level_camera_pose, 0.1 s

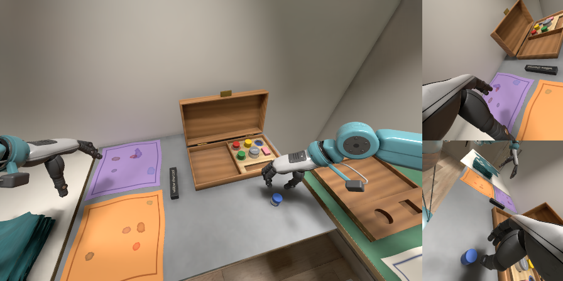R 205 432 263, 0 100 -1, -96 1 27, 34, tips 15 22 125, 22 71 125, 4 71 126. L -342 353 251, 0 100 0, -19 0 -98, 96, tips 15 12 123, 21 -106 124, 4 -106 125. Base. Head -14 43. Camera 522, 0 69 73, 100 0 0
R551608316500600499404501527034t500500500i500500500m500500500 L414588313500600500481500402096t500500500i500500500m500500500 B500500500 E500500

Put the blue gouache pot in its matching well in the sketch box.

R553611312501600500401501514034
